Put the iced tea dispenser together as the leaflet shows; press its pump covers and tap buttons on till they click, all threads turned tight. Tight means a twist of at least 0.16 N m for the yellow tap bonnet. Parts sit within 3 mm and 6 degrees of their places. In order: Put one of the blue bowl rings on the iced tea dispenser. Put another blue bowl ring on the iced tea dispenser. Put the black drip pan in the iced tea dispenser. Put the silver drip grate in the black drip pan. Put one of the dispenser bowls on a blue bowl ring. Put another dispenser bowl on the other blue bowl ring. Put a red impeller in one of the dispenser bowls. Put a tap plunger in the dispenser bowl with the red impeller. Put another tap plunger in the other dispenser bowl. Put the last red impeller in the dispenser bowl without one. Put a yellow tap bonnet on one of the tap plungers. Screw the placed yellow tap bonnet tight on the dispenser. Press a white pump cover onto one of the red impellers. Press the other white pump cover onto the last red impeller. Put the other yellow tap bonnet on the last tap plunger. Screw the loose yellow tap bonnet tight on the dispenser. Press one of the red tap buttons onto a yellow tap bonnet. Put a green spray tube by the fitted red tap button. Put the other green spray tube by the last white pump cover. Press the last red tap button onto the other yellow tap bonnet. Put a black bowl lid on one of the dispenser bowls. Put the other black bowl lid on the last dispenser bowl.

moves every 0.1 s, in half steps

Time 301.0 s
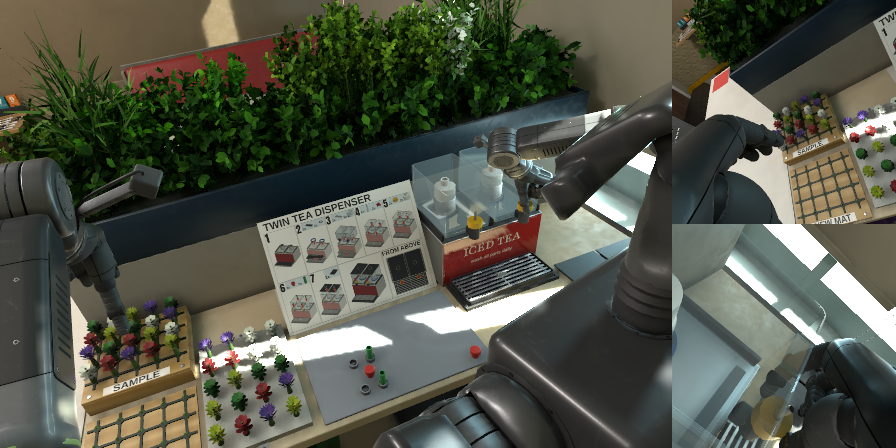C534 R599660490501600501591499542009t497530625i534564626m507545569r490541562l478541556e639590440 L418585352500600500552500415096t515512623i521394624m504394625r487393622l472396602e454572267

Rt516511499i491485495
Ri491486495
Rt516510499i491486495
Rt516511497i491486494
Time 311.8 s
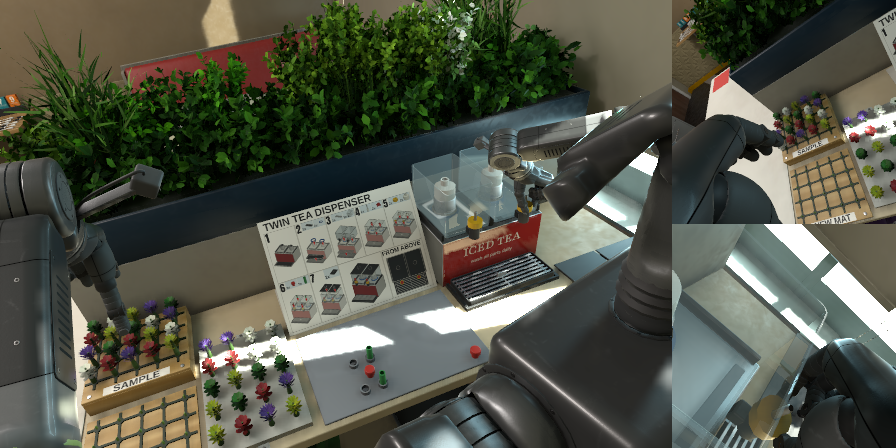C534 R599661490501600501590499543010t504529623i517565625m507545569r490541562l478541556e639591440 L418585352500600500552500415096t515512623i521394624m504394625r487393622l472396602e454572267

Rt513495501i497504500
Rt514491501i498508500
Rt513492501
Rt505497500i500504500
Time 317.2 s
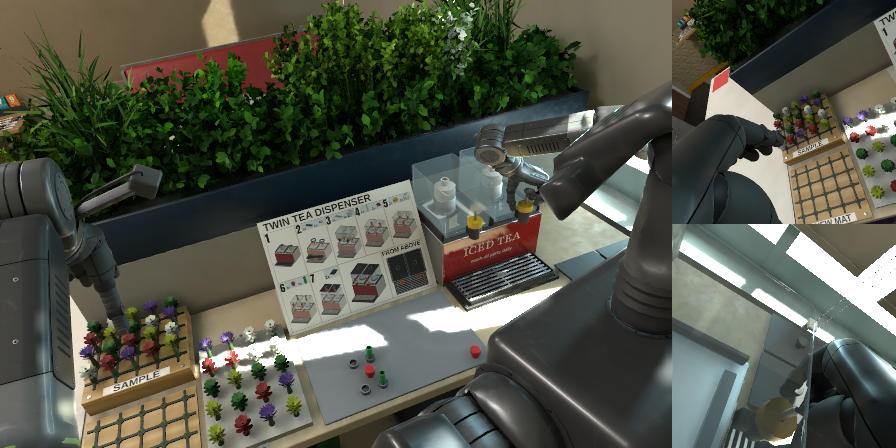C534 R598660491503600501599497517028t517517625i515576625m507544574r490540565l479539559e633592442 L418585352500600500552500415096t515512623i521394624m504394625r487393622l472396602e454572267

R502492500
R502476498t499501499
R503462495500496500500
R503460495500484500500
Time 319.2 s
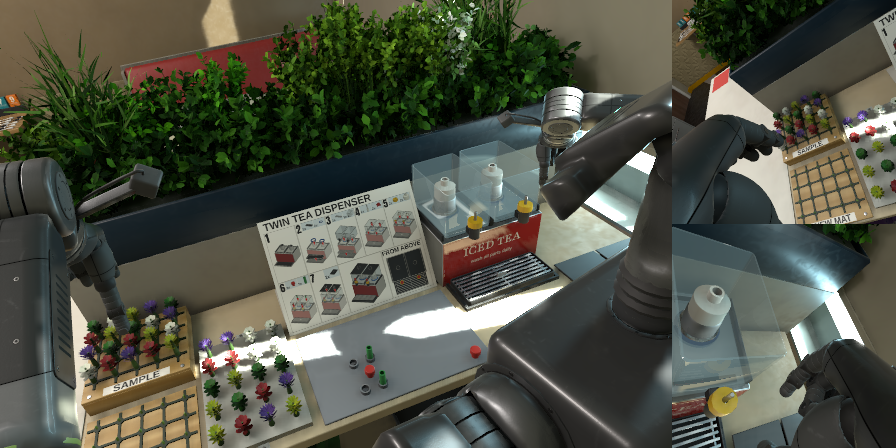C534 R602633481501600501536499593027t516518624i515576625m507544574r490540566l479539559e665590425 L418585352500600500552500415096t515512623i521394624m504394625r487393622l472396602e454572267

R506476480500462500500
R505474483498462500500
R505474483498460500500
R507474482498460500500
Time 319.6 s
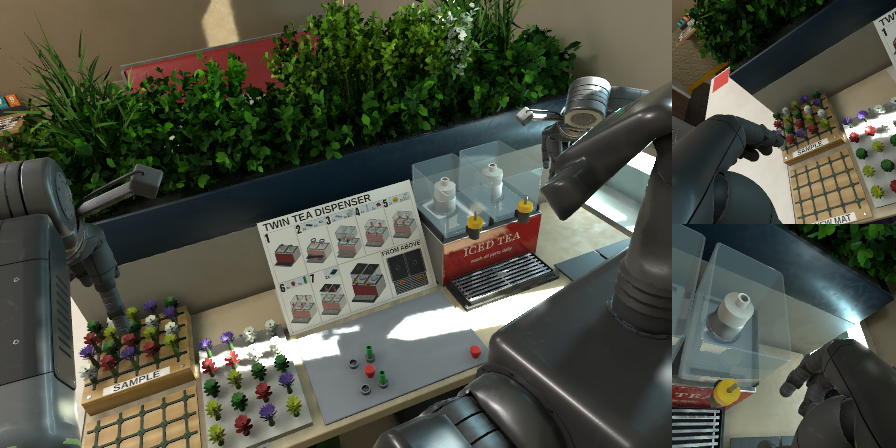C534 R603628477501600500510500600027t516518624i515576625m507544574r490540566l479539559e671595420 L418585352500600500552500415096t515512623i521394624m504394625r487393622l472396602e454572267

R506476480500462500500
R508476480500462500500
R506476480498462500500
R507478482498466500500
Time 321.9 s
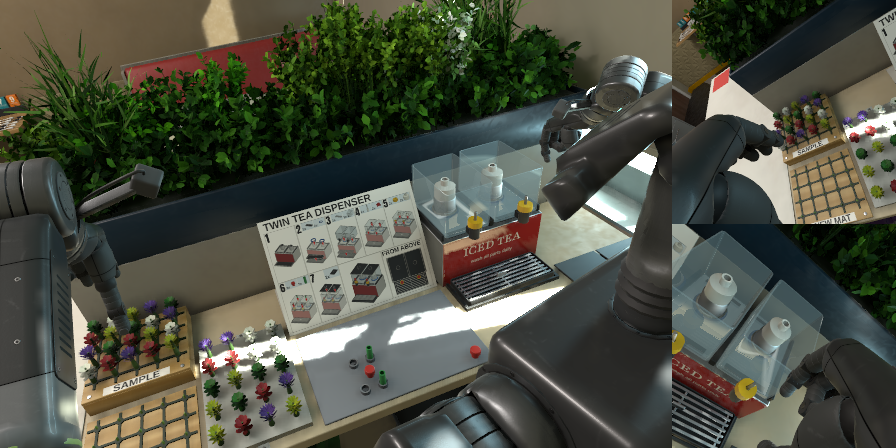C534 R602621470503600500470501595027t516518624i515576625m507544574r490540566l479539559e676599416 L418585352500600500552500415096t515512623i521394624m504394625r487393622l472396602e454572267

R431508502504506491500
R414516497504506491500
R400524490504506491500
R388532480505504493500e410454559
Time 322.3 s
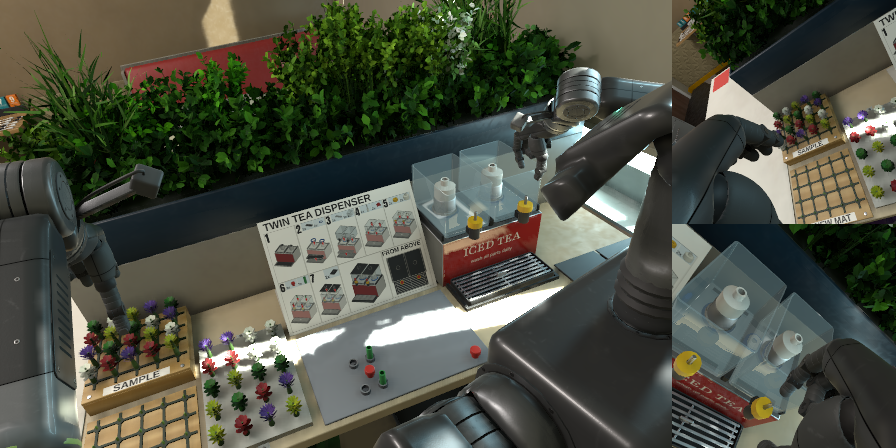C534 R586623469509600502474500597027t516518624i515576625m507544574r490540566l479539559e664588425 L418585352500600500552500415096t515512623i521394624m504394625r487393622l472396602e454572267

R378542470505500497500e398466560
R371552459e390480559
R373560446503496504500e382494554
R377564435501496506500
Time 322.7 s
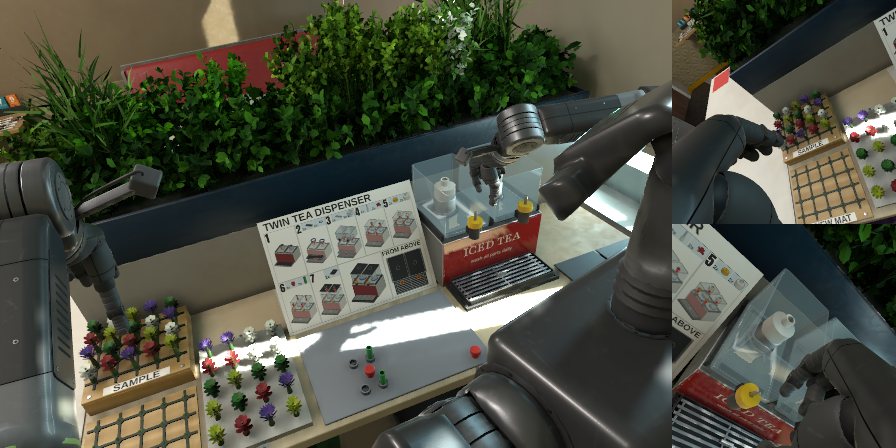C534 R564632463511599505474498596027t516518624i515576625m507544574r490540566l479539559e642583437 L418585352500600500552500415096t515512623i521394624m504394625r487393622l472396602e454572267

R385566425500494508500
R396564419496494509500
R412558418494494511500
R428550425494494511500
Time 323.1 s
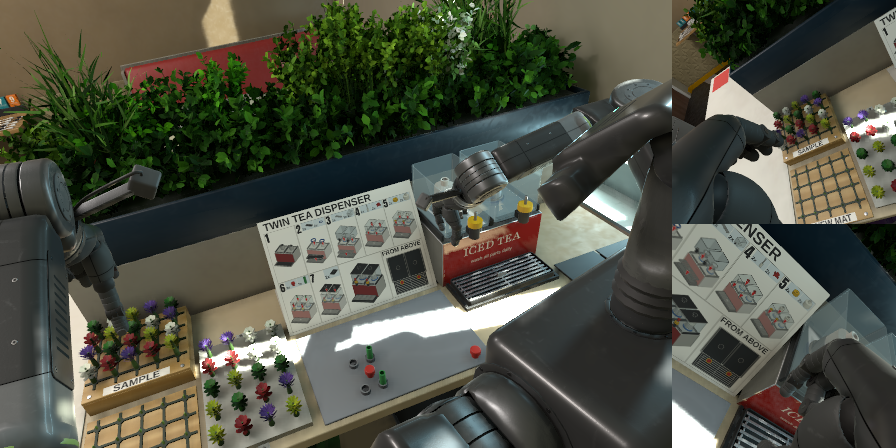C534 R539646446505600504470498595027t516518624i515576625m507544574r490540566l479539559e620586443 L418585352500600500552500415096t515512623i521394624m504394625r487393622l472396602e454572267

R444540436494494509500
R464528452493496507500
R480514469
R493506487
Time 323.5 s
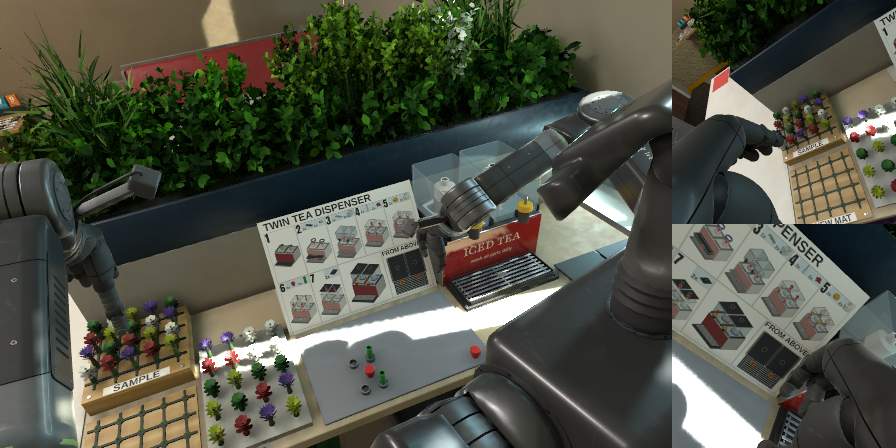C534 R530653436500600500467500595027t516518624i515576625m507544574r490540566l479539559e609590445 L418585352500600500552500415096t515512623i521394624m504394625r487393622l472396602e454572267

hold
hold
hold
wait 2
R504496499
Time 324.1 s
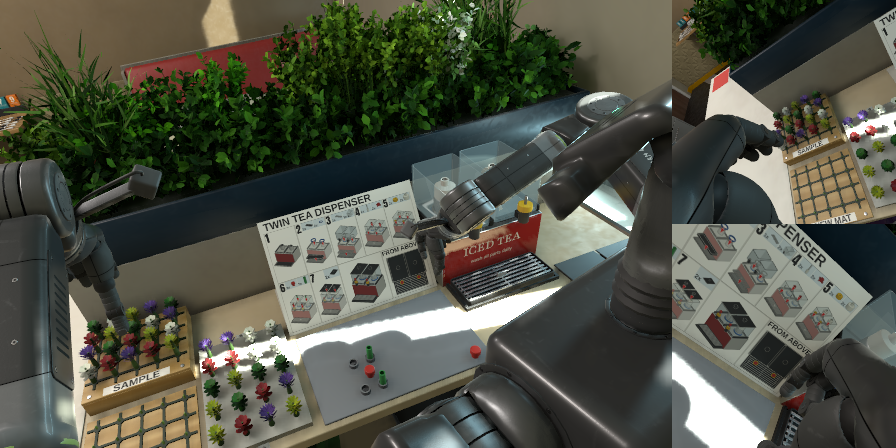C534 R530653435500600500467500594027t516518624i515576625m507544574r490540566l479539559e609590445 L418585352500600500552500415096t515512623i521394624m504394625r487393622l472396602e454572267

hold
R504498501
hold
hold
hold
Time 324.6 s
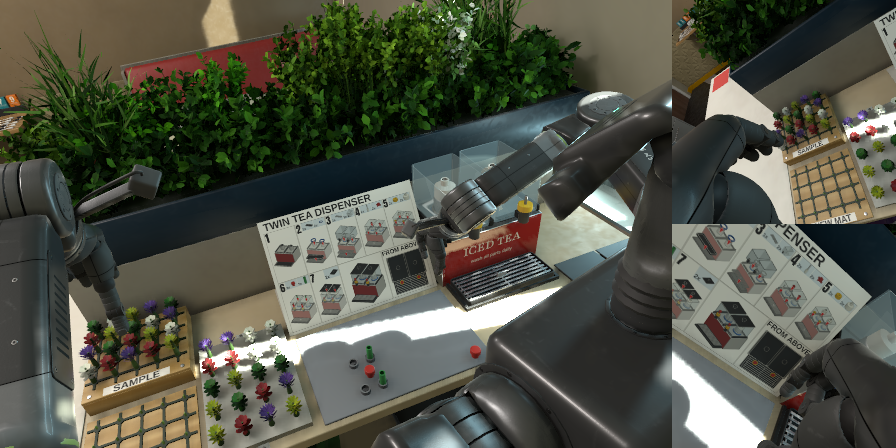C534 R530653435500600500467500594027t516518624i515576625m507544574r490540566l479539559e609590445 L418585352500600500552500415096t515512623i521394624m504394625r487393622l472396602e454572267

R504514499500504502500i500499500
R505530497501510506500t500509499i501491499m500500499r500500499l500500499
R513548491500520510500t499502500i500498500m499500500r499500500l500499500
R522560487500528512500t500508499i501493499
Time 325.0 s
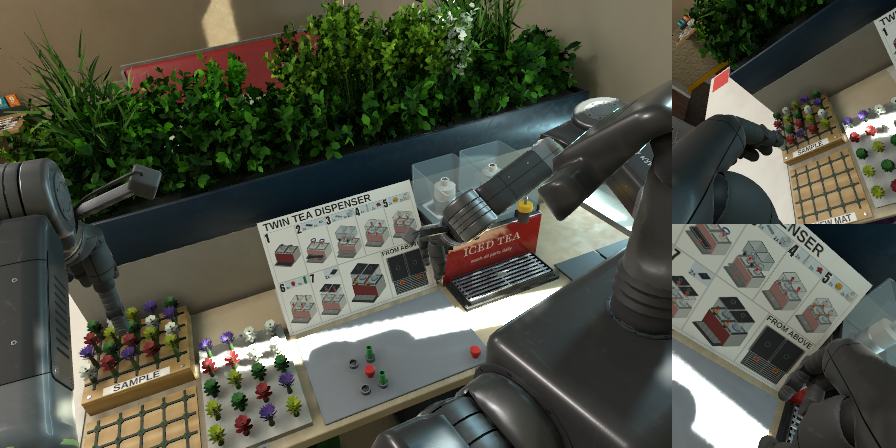C534 R530657435498600501472499596021t516522624i516572625m507544574r490540566l479539559e608594445 L418585352500600500552500415096t515512623i521394624m504394625r487393622l472396602e454572267

R532566479501534514500t500498501i500502501m500500501r500500501l500500501
R542566473503536516500
R547564468503536516500e486550503
R550562465501536516500i499501500
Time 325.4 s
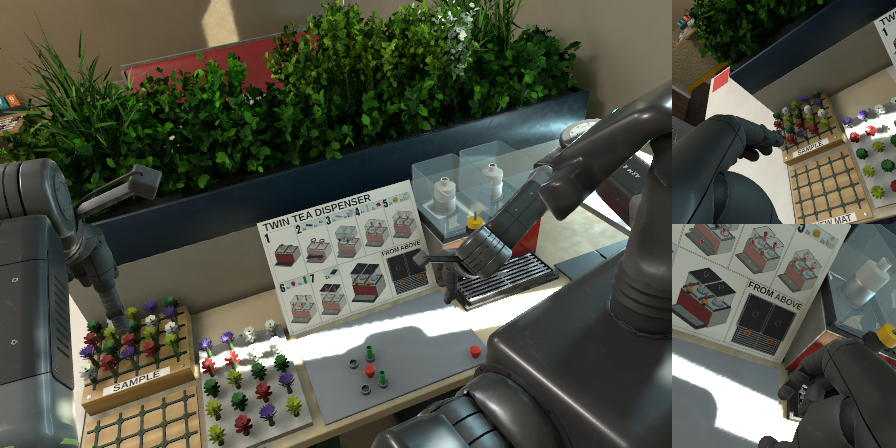C534 R536670431488599503495496600021t515521624i516573626m506543574r490540566l478539560e606604446 L418585352500600500552500415096t515512623i521394624m504394625r487393622l472396602e454572267

R550558465501536514500
R550560465501538514500
R548562466503538516500
R545564468503536516500
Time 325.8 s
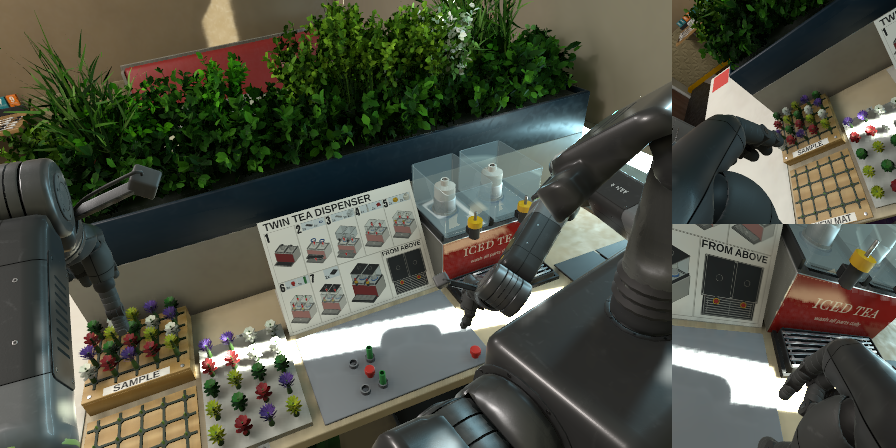C534 R546682424480598509520496598022t515521625i515573626m507544574r490540566l478539560e604618446 L418585352500600500552500415096t515512623i521394624m504394625r487393622l472396602e454572267

R538562474503534514500e491570486
R529558480500528512500e499564484
R516548491500518508500e505552485
R507538496e508540488
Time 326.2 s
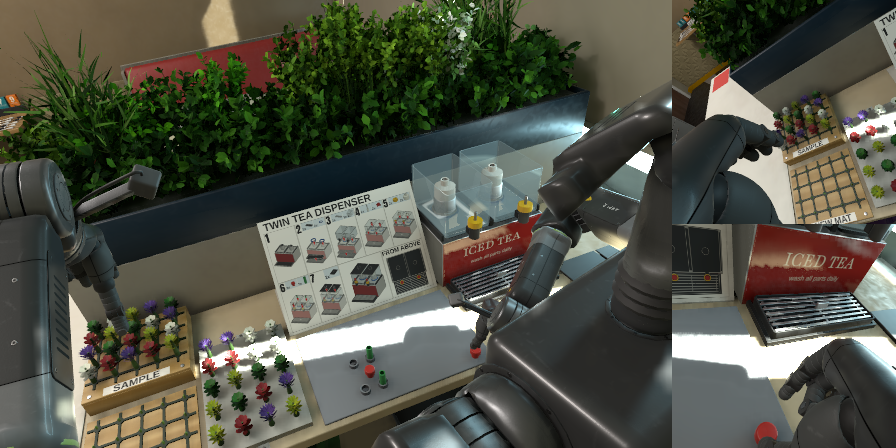C534 R552695419473595515542497591022t515521625i515573626m507544574r490540566l478539560e604631443 L418585352500600500552500415096t515512623i521394624m504394625r487393622l472396602e454572267

R502520502500504500500
hold
R500500502500500500500
hold
hold
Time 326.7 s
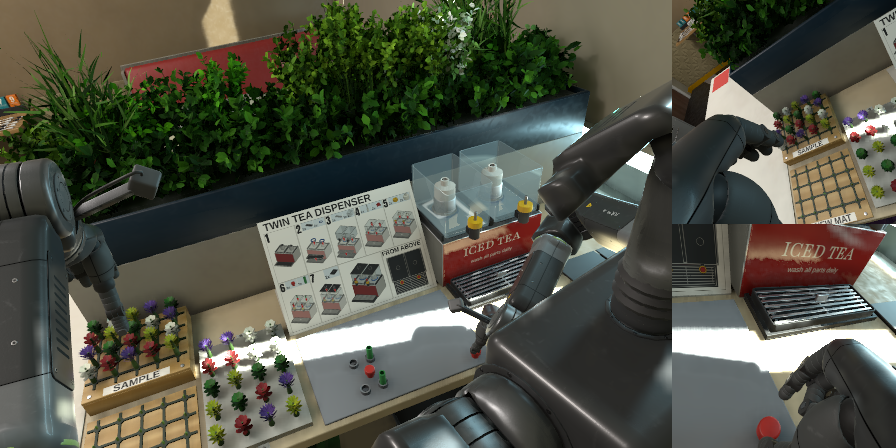C534 R552698419473595516543497590022t515521625i515573626m507544574r490540566l478539560e605634442 L418585352500600500552500415096t515512623i521394624m504394625r487393622l472396602e454572267

hold
R504516499
R504532499
R504538499
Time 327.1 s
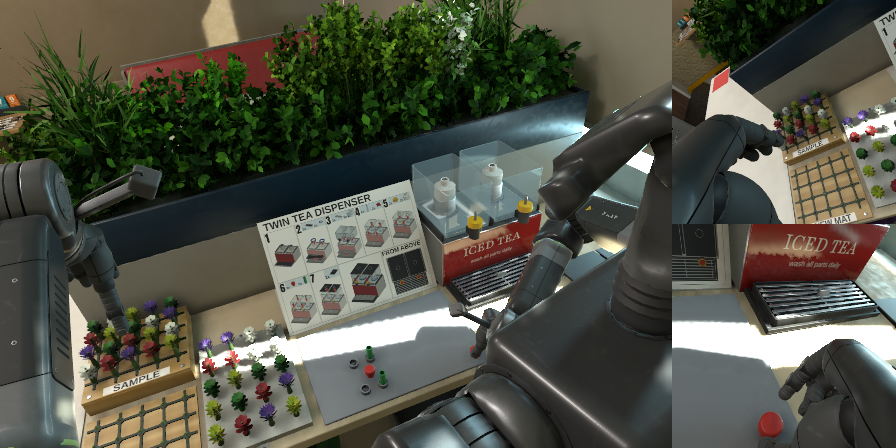C534 R553702419473595516543497590022t515521625i515573626m507544574r490540566l479539560e605635441 L418585352500600500552500415096t515512623i521394624m504394625r487393622l472396602e454572267

R504534499
R502520502
hold
hold
Rt500504500i500496500
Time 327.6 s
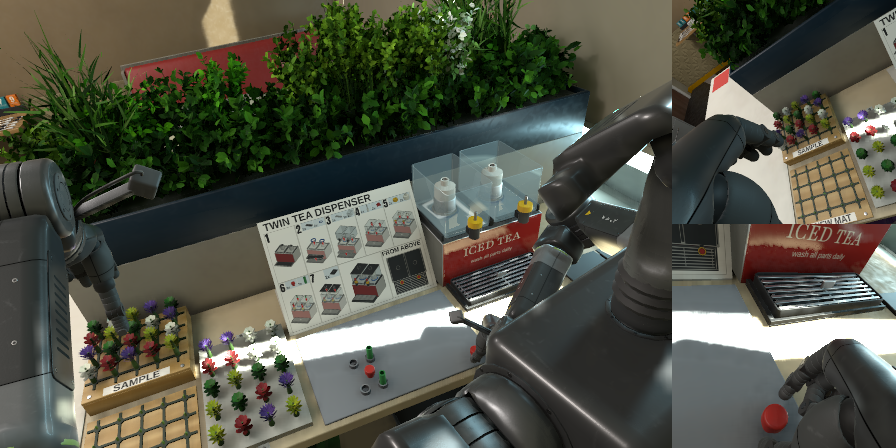C534 R553706419473595516543497590022t515521625i515573626m507544574r490540566l479539560e605638440 L418585352500600500552500415096t515512623i521394624m504394625r487393622l472396602e454572267

R502500500t500506500i500494500e505508497
Ri500494500e509512496
R502500502t500505500i500494500
Rt499505500i500494500
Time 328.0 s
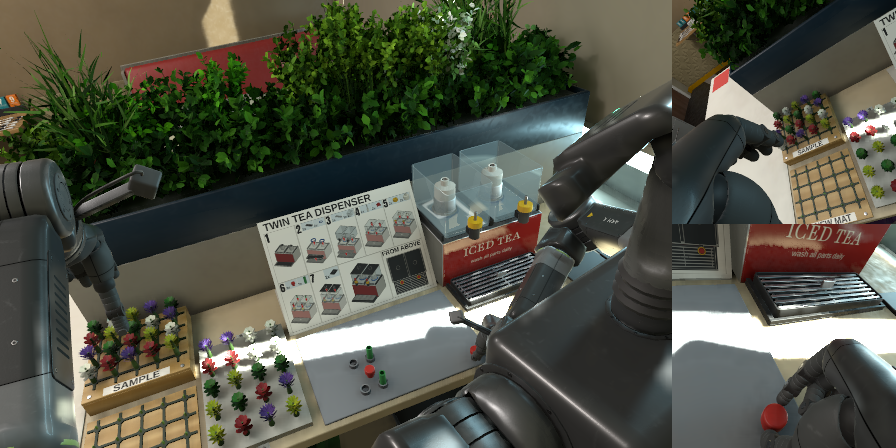C534 R553706419473595516543497590012t515527625i515566626m507544574r490540566l479539560e606639440 L418585352500600500552500415096t515512623i521394624m504394625r487393622l472396602e454572267

Rt500505500i501494500
Rt500505500i501493500
Rt501504499i501495499l500500499
Rt501510497i501489496m500500497r500500497l500500498
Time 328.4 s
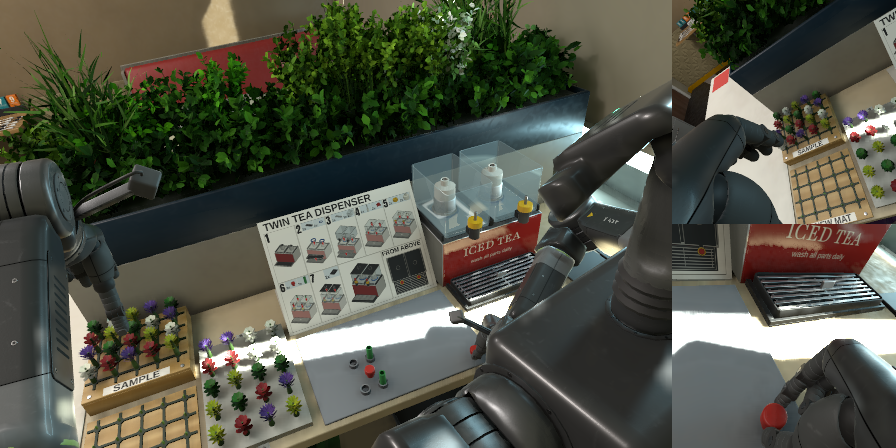C534 R553706419473595516543497590009t515529625i516563626m507544574r490540566l478539560e607639440 L418585352500600500552500415096t515512623i521394624m504394625r487393622l472396602e454572267

Rt502516494i503483493l501500497
Rt502518494i503483494m500500497r500500497
Rt502519494i503483494m500500497r500500497l501501497e505508497
Rm500500497r500500497
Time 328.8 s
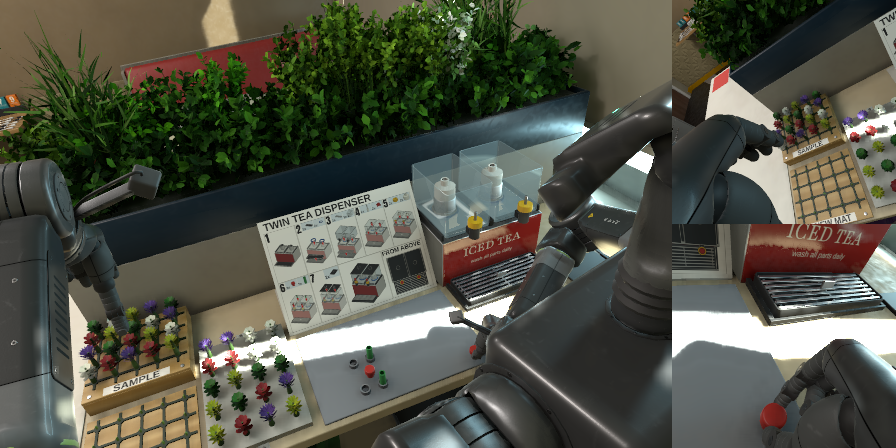C534 R553706419473595516543497590007t515530624i516561625m507544570r490540562l479540556e607640440 L418585352500600500552500415096t515512623i521394624m504394625r487393622l472396602e454572267

Rm500500497r500500497l501500498
Rm500500497r500500497l500500498
hold
Rm500500497r500501497l500500498
hold
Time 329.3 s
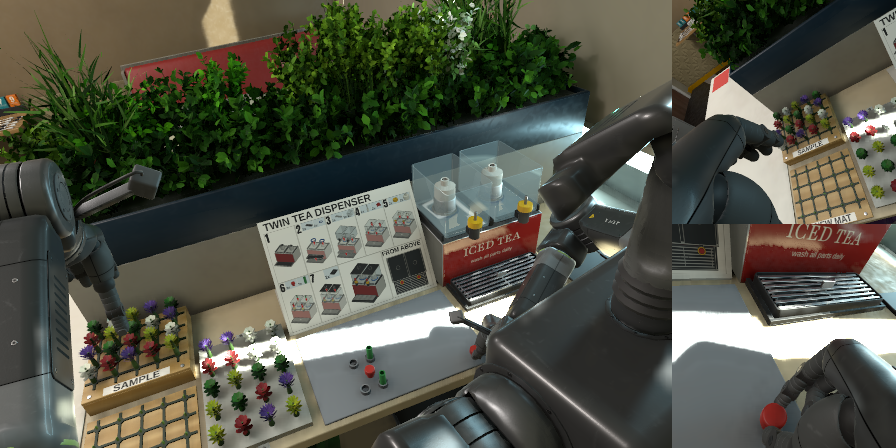C534 R553706419473595516543497590007t515530624i516561625m507544566r490541558l479540553e607640439 L418585352500600500552500415096t515512623i521394624m504394625r487393622l472396602e454572267

R500490502m500500497l500501498
R501474506
R503456516500498500500m500501498r499501499
R506444527500494500500
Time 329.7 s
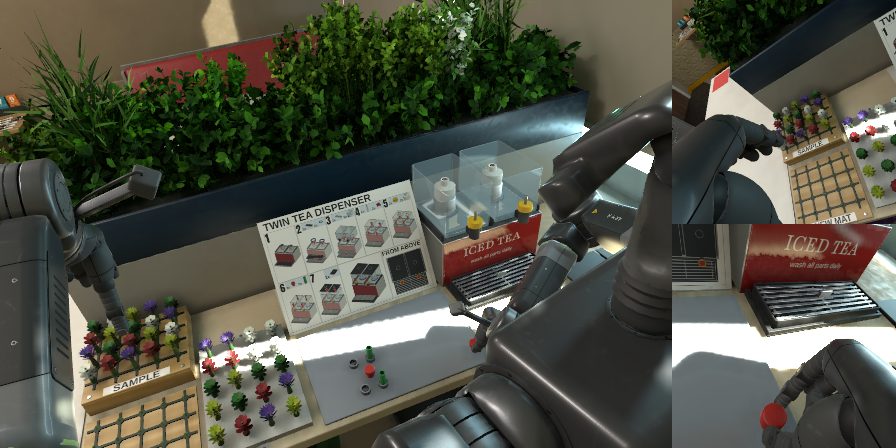C534 R553701420473595516543497590007t515530624i516561625m507544564r490541557l478541552e608638441 L418585352500600500552500415096t515512623i521394624m504394625r487393622l472396602e454572267

R506432542500490500500
R506420552500488500500r500501499l500501499
R507414556500488500500e557422519
R506418552500488500500e556426513
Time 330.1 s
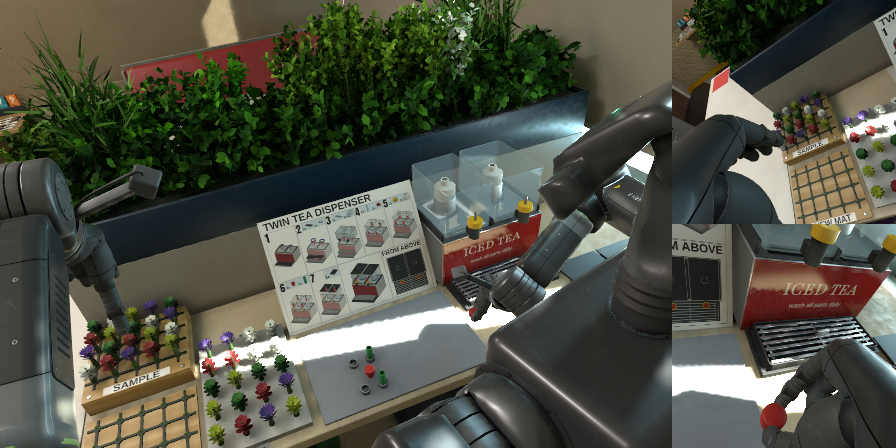C534 R554684430472595513535497594008t515530624i516561625m507545563r490542556l478542551e618625444 L418585352500600500552500415096t515512623i521394624m504394625r487393622l472396602e454572267

R505426546500496500500e544440507
R504432542500508500500e525454503
R506434540500522500500e507464503
R507432544500532500500e499464504
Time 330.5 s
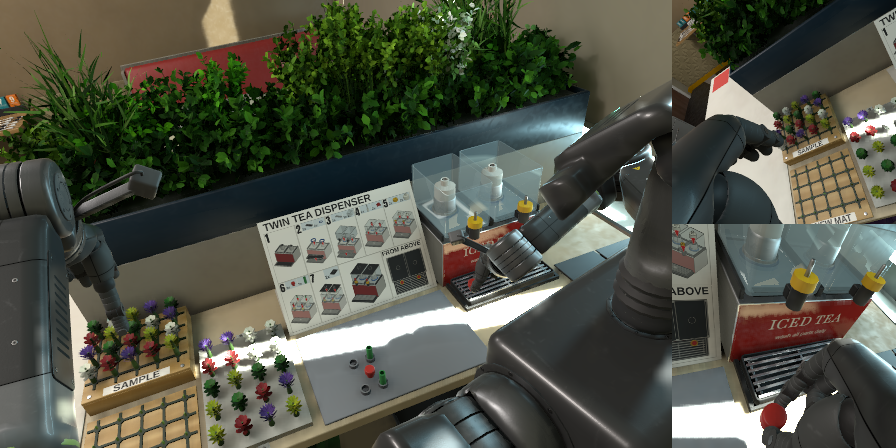C534 R555671438473595515542497591008t515530624i516561625m507545563r490542556l478542551e624615445 L418585352500600500552500415096t515512623i521394624m504394625r487393622l472396602e454572266

R508430547500536500500
R508430551500538500500e495462503
R511434555500538500500t503518494r500501500e494450501
R512436557500538500500e492434500
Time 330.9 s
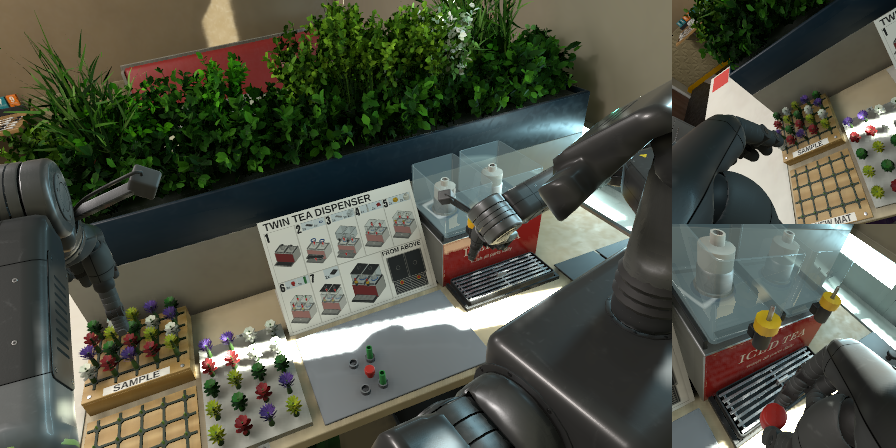C534 R557659448477595521562498579008t515530624i516561625m507545563r490543556l478542551e623607446 L418585352500600500552500415096t515512623i521394624m504394625r487393622l472396602e454572267

R512440561500538500500e493424495
R513444565500538500500e494424493
R518450568502538500500e496432491
R519454574502538500500e494436489
